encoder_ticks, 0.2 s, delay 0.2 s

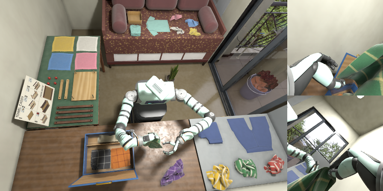R joints 100 42 -6 68 153 -102 5, 509 -86 561, -6 73 -68, -6 68 73, 0, tips 12 28 105, 16 40 105, 2 38 105. L joints 98 64 -61 107 86 -25 111, 558 -15 405, -11 -97 -21, -99 11 0, 40, tips 13 -13 104, 18 -66 105, 3 -66 105. Torso joints 164. Base. Camera 714 -291 1580, -44 13 -89, 10 99 9
3187,2526,1975,2817,3786,884,2102,0,12,28,105,16,40,105,2,38,105,3163,2780,1356,3270,3031,1766,3307,40,13,-13,104,18,-66,105,3,-66,105,164,0,0,2048

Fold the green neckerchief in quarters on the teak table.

3187,2527,1975,2818,3786,885,2103,0,15,47,98,16,28,100,4,33,102,3164,2733,1359,3268,2927,1742,3410,40,12,-13,105,17,-65,106,3,-66,105,164,0,0,2048
